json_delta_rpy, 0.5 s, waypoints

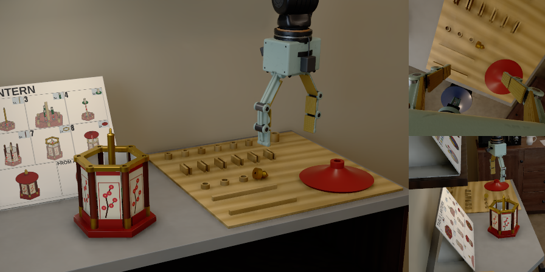R 764 -22 149, 0 2 -100, 28 -96 -2, 156. Camera -580 852 675, 86 -41 -31, -44 -90 0

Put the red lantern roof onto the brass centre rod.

{"arm": {"position": {"x": -7.1, "y": -149.9, "z": -49.8}, "rotation": {"roll": -1.1, "pitch": -0.2, "yaw": -16.0}}}
